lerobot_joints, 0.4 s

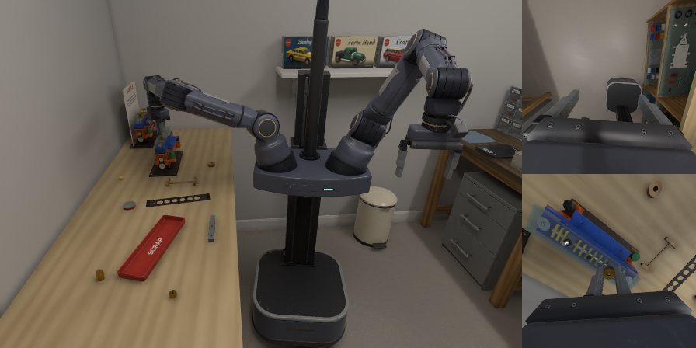R joints 67 48 -89 77 65 86 73, -96 -673 172, 0 1 -100, 62 78 0, 20. L joints -7 23 0 77 -20 83 10, 494 237 321, 0 0 -100, 0 -100 0, 110. Torso joints 572. Base. Camera 1243 -130 697, -88 -6 -47, -7 100 1
{"right_j1.pos": 66.5, "right_j2.pos": 48.1, "right_j3.pos": -88.7, "right_j4.pos": 76.9, "right_j5.pos": 64.9, "right_j6.pos": 86.4, "right_j7.pos": 73.2, "right_grip.pos": 18, "left_j1.pos": -7.4, "left_j2.pos": 22.6, "left_j3.pos": -0.3, "left_j4.pos": 77.4, "left_j5.pos": -19.9, "left_j6.pos": 83.0, "left_j7.pos": 10.1, "left_grip.pos": 100, "t1.pos": 572.5, "forward.pos": 0.0, "left.pos": 0.0, "turn_left.pos": 0.0}

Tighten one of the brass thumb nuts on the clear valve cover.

{"right_j1.pos": 66.5, "right_j2.pos": 51.8, "right_j3.pos": -93.7, "right_j4.pos": 77.1, "right_j5.pos": 70.1, "right_j6.pos": 90.2, "right_j7.pos": 120.6, "right_grip.pos": 14, "left_j1.pos": -7.4, "left_j2.pos": 22.6, "left_j3.pos": -0.3, "left_j4.pos": 77.4, "left_j5.pos": -19.9, "left_j6.pos": 83.1, "left_j7.pos": 10.2, "left_grip.pos": 100, "t1.pos": 572.5, "forward.pos": 0.0, "left.pos": 0.0, "turn_left.pos": 0.0}
